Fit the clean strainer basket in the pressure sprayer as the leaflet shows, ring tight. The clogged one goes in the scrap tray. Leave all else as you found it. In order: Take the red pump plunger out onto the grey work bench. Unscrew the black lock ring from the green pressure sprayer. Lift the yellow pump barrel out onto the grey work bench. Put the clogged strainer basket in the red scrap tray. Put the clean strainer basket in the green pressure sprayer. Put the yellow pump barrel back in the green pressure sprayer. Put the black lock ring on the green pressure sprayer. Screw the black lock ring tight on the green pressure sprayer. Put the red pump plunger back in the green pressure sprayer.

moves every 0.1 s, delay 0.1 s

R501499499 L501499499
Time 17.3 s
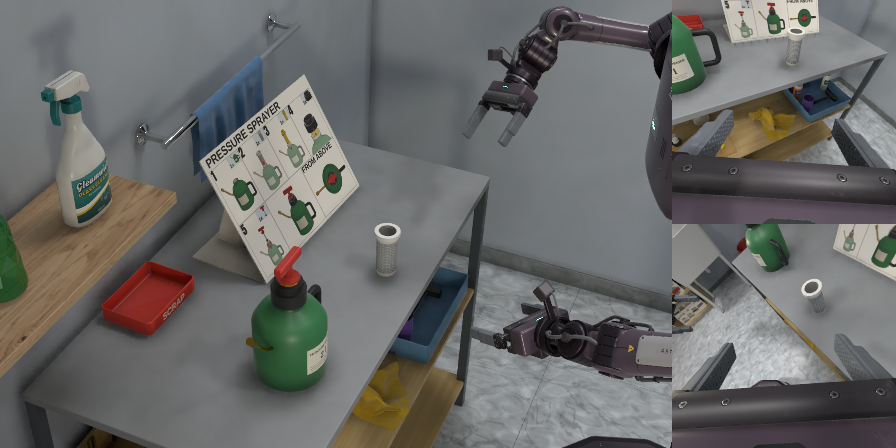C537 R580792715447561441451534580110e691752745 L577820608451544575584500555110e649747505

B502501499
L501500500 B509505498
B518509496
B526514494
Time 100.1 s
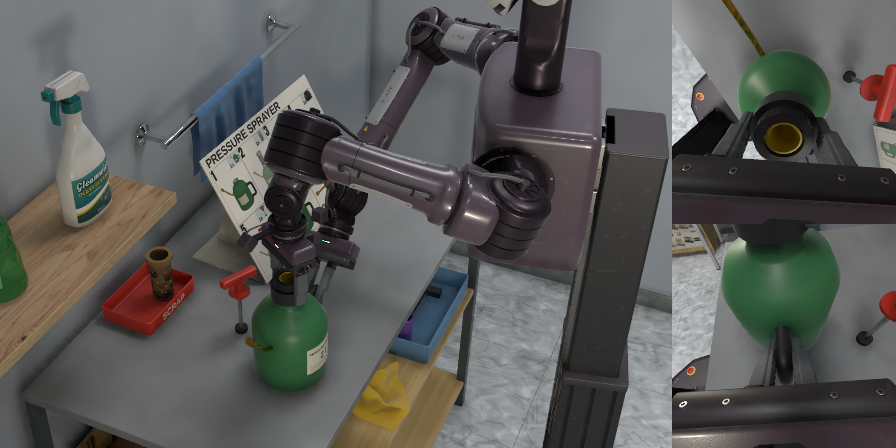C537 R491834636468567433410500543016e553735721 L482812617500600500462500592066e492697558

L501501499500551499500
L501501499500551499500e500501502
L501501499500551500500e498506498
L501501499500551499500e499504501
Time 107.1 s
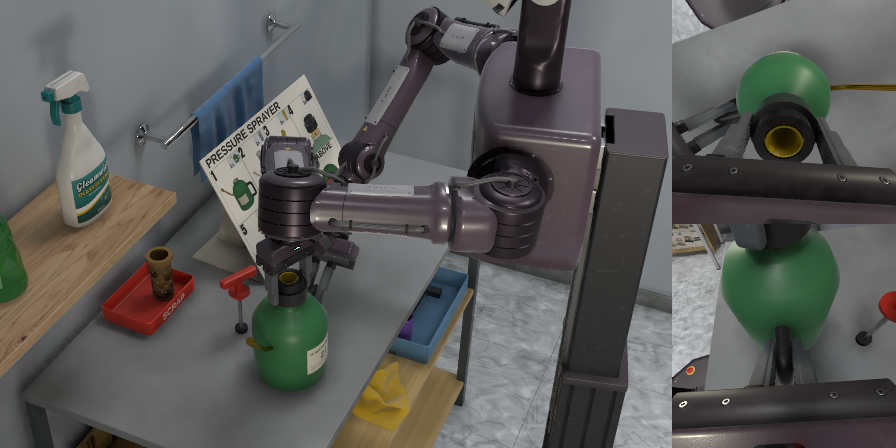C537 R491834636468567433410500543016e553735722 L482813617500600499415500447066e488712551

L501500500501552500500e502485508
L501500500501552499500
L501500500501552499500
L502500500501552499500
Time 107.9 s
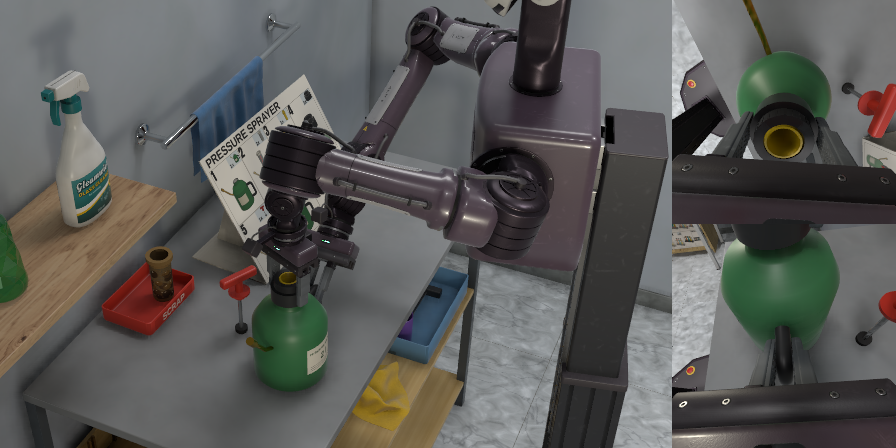C537 R491834636468567433410500543016e553735722 L482813617499600500447500585066e491699557

L502500499500552499500e503494508
L502500499500552499500e500502502
L502500499500552499500e500502502
L502500499499552499500e500501503
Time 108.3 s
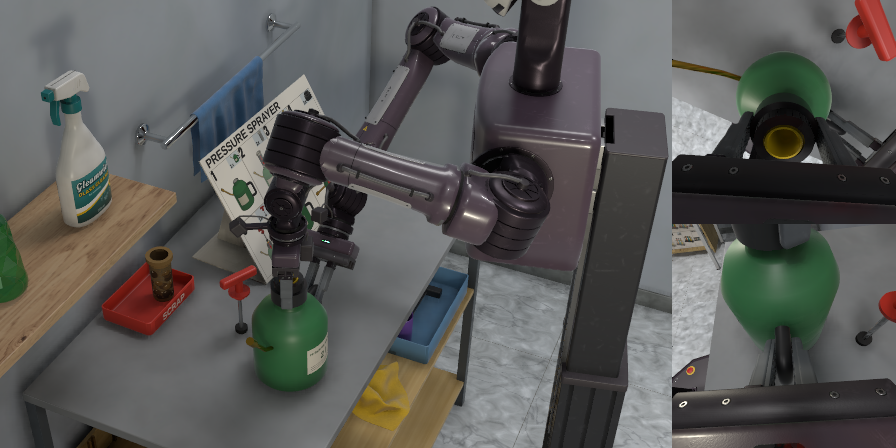C537 R491834636468567433410500543016e553735722 L482813617500600500524500597066e492697558

L502500499499552499500e499503501
L502500498499551500500e500501503
L502500498499551500500e500501503
L502500498499552500500e500502503
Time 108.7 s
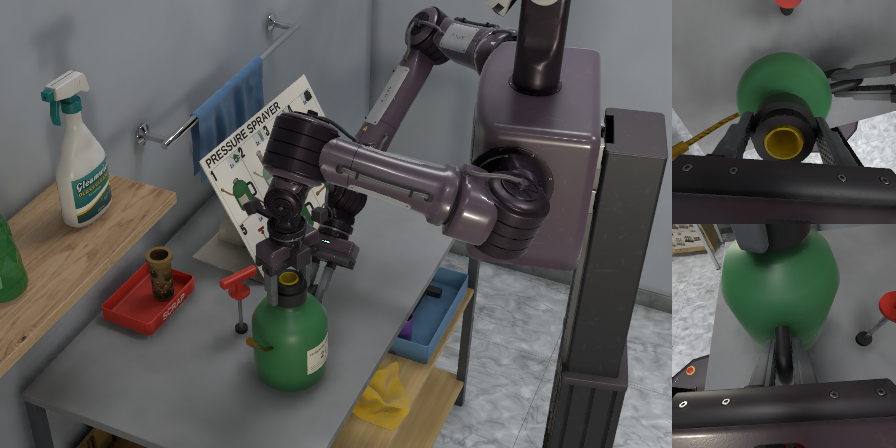C537 R491834636468567433410500543016e553735721 L482814617500600500586500552066e492697558

L502500498500552500500e500502502
L501500498500552500500e500502502
L501500498500552500500e499504501
L501500498500551500500e500501503
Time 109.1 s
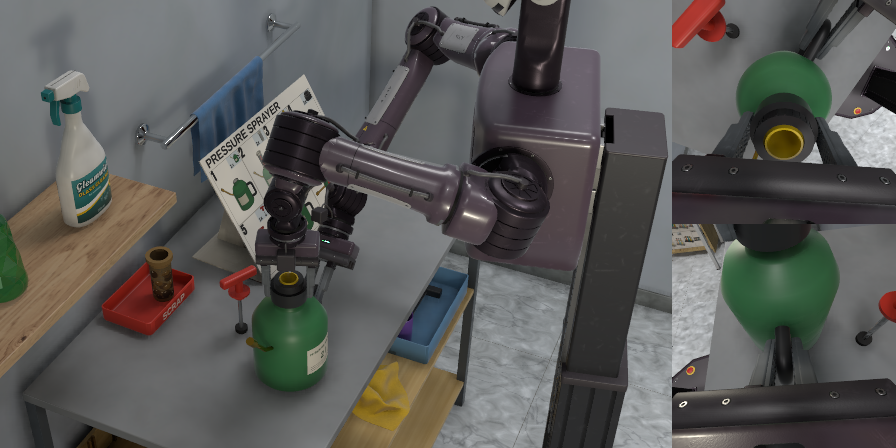C537 R491834636468567433410500543016e553735721 L482814617500600500597500475066e491698558

L501500498500551500500e500502503
L501500498500551500500
L501500498500548500500
L501500499500542500516
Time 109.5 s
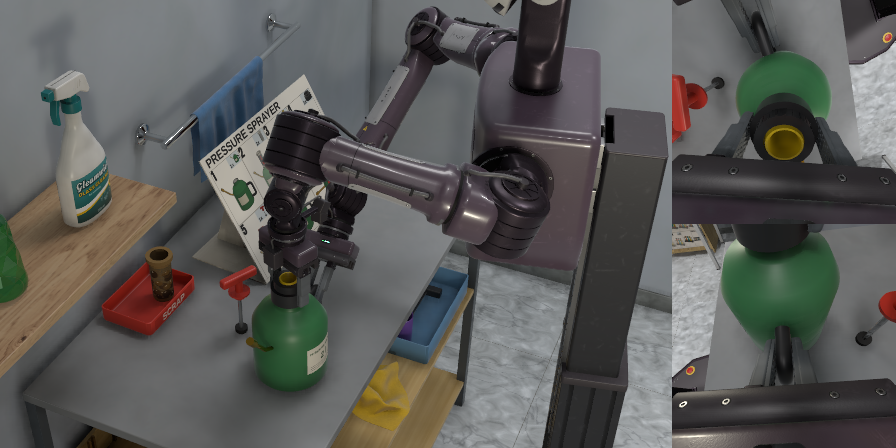C537 R491834636468567433410500543016e553735721 L482814617501600500552500415066e493695560

L501500499500526500500
hold
hold
hold
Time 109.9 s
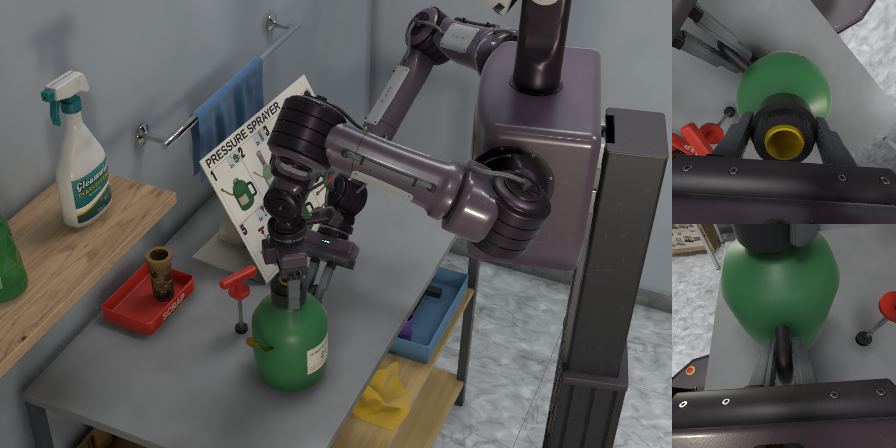C537 R491834636468567433410500543016e553735721 L482814617501600500523500403067e493694562

hold
L500499499500497500500
L500499499500477500500
L500499498500456500500
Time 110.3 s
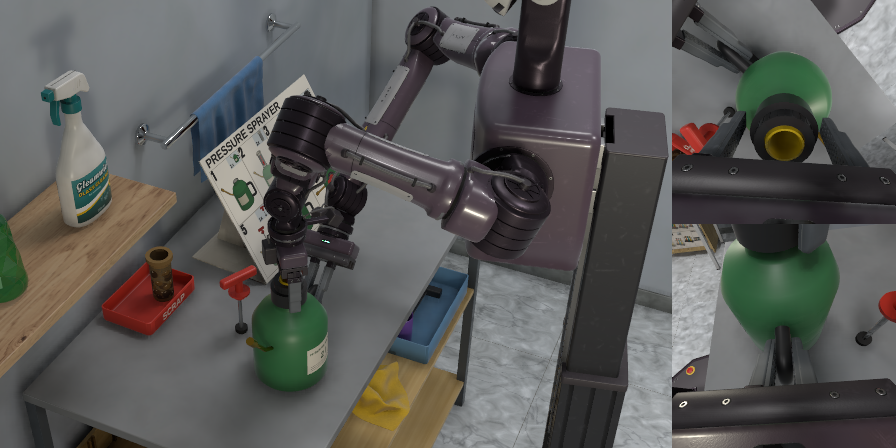C537 R491834636468567433410500543016e553735721 L482814617501600500530500405082e493695561

L501500498500448500500
L501500498500447501500
L501500498500446501500
L501499499500446500500
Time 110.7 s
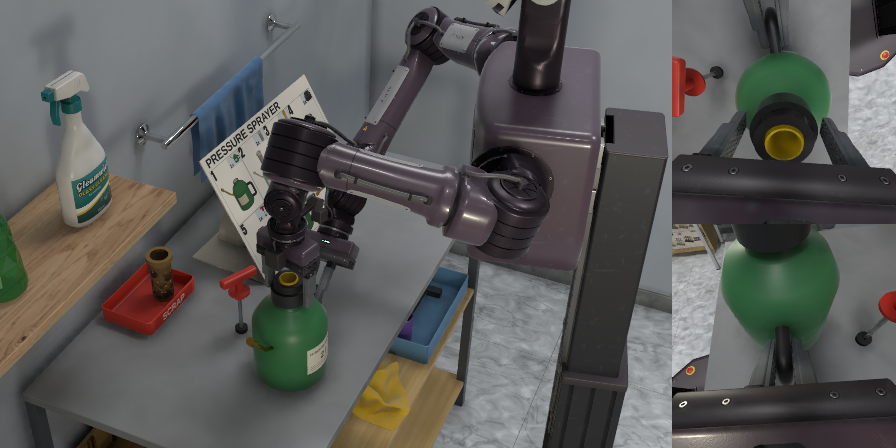C537 R491834636468567433410500543016e553735721 L482814617500600500589500454082e490702555

L501499499500446500500
L500500499500446500500
L501500499500446500500
L501500498499446500500
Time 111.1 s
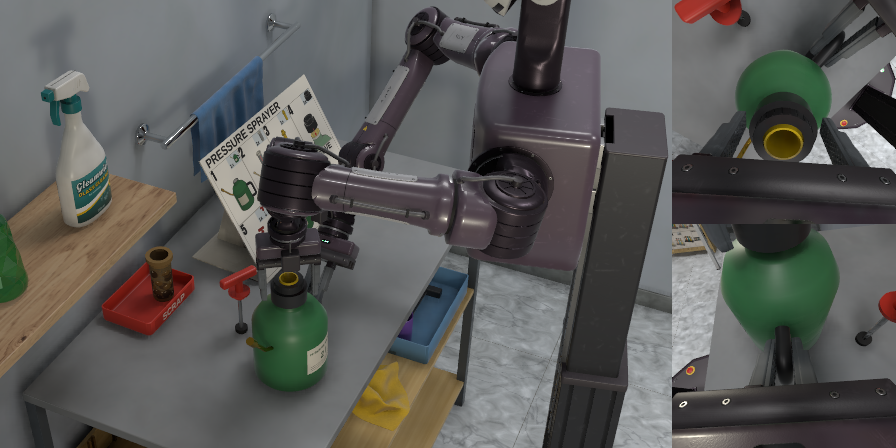C537 R491834636468567433410500543016e553735721 L482814617501600500593499536082e489710552

L501500498499447500500e499514498
L501499499500447501500
L501499499500446501500
Re498500499 L501500498500446500500e500505500
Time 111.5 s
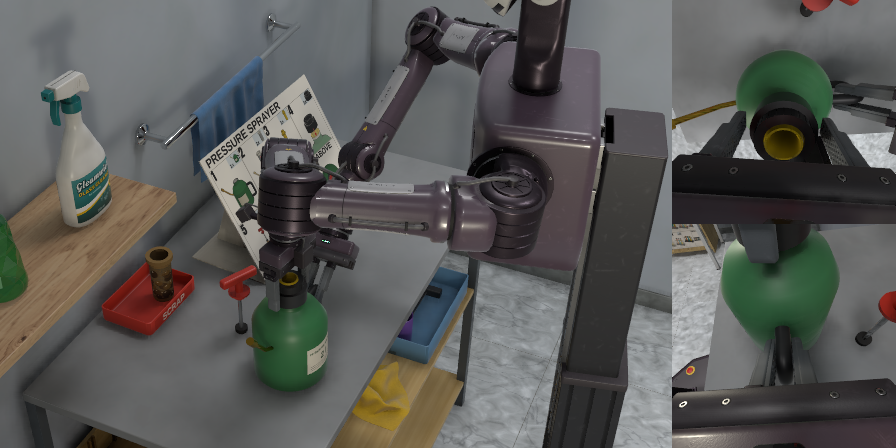C537 R491834636468567433410500543016e553735722 L482814617500600500537500593082e488717549

Re498500499 L501500499500446500500e500498503
L501499500500446500500e501497503
L501499499500447500500e501500502
Re498499499 L501499498500447500500e500501502
